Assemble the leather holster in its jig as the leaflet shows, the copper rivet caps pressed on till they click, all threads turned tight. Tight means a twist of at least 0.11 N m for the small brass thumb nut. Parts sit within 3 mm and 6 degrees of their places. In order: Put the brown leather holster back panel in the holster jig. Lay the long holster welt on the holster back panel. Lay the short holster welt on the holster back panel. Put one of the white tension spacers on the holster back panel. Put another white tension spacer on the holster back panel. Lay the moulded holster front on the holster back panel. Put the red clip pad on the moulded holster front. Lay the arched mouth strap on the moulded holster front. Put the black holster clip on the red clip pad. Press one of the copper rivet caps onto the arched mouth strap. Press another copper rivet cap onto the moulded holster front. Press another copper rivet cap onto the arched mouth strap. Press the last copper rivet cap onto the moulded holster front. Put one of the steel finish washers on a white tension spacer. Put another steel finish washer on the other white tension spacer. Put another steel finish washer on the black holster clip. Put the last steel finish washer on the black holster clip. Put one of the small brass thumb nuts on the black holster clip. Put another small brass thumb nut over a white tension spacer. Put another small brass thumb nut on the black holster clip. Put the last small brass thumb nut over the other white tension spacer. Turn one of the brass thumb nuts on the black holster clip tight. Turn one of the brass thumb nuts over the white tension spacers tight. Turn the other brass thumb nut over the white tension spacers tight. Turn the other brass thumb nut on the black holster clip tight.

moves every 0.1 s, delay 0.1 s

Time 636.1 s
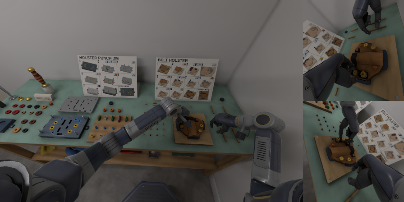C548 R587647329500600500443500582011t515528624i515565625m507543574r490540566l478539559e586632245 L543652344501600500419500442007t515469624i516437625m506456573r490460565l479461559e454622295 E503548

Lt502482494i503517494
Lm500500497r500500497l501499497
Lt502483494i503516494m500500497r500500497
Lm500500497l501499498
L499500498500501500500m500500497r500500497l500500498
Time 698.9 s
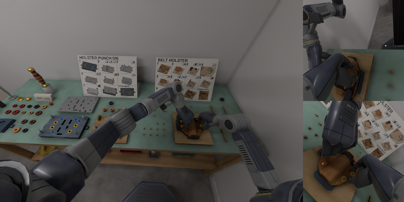C548 R572653338500600500479500598006t515532624i516562625m507545563r490543556l478542551e598624240 L543652336500600500432500573005t517468624i516439625m507456563r490459556l478459551e469600310 E503548

R500499499500457500500 L499500499500457500500
R499499499500451500500t500499500 L498500498500452500500
R499499499500449500500t500498500m500499503r500499502l500499501 L498499498500449500500e471528480
R499499499500449501500 L499498498500449499500
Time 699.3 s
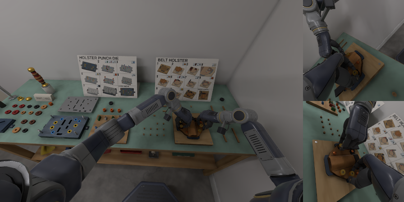C548 R572653337501600500427501568008t514531624i516564625m507545563r490543556l478542551e608614248 L542652336499600500402499521006t517469624i516437625m507457564r490459557l478460552e454613304 E503548

R499499500500449501500t501501500i499501500m500499510r500498508l501498506 L499499498500450499500t498500500i499497500m500500505r500500505l501501504
R499499500500450500500m500500509r500499509l501498508e499476550 L499499499500450500500t498498500i499501500m499500510r500500509l501501507
R499499499500451500500t501506499i500496499m500500505r500499505l501499505 L499499499500450501500t499494499i500506499m500500507r500500506l501501505
R499498499500470500500t500502500i500497500m499500503r500500503l500500503 L499499499501469500500t501489497i502511497m500499500r500499499l500499499
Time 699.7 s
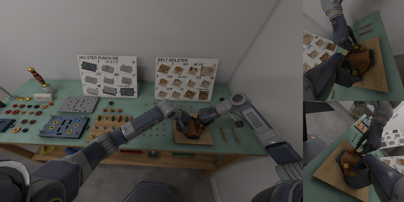C548 R572653338500600500400500497008t515531624i515565625m507543572r490540563l479539557e611604267 L542652336500600499416500446007t516468624i515435625m506457569r490460562l479461556e450623295 E503548

R499499500500509500500t500499501i500498501e502503492 L499500499501509500500t501489497i502511497m500500497r500500497l501500497
R499500499500539499500t500503499i500499500m500500501r500500501 L499500499500539501500t502488496m500500497r500500497l501499498
R499499498500549500500t501508498i501495498m500500498r500500498l500500498e505521453 L499500499500549501500m500500497r500500497l500499498
R500499499501551500500t501514496i502489496m500500497r500500497l501500497 L500500499500551500500i501510497m500500497l500500498
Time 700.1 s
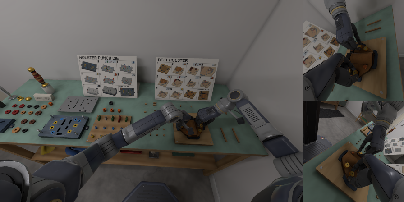C548 R572653337500600499400500499006t515531624i515562625m506543574r490540566l478539560e611604267 L542652336500600500415500447003t516466624i516439625m506457569r490459561l479460555e450622295 E503548

R499499499501551500500m500500497r500500497 L500499500500551499500t500490497m500500497r500499497l500500498
R499499499500550500500i501490497m500500497r500500497l501501497 L500499500499550499500m500500497l500499498
R499499499500548500500t501506499i500495499m500500499r500500499l500500499e487518470 L500499500499549500500t499495499i501505499m500500499r500500499l500499499
R499499499500546500500t501500500i499500500m500500502r500500502l500500501 L499499499500547500500t499500500i500499500m500500502r500501501l500500501
